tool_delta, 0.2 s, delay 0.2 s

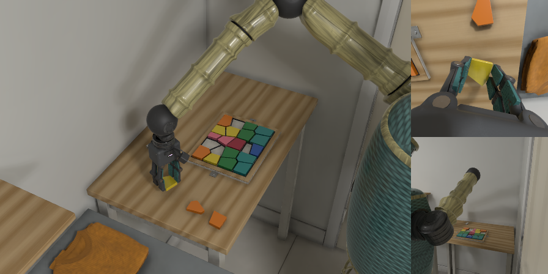R -127 1109 1069, 0 100 0, -78 0 -63, 45. Base. Camera 1173, 0 66 75, 100 1 0

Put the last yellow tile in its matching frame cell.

R482448496500500571499 B500500500
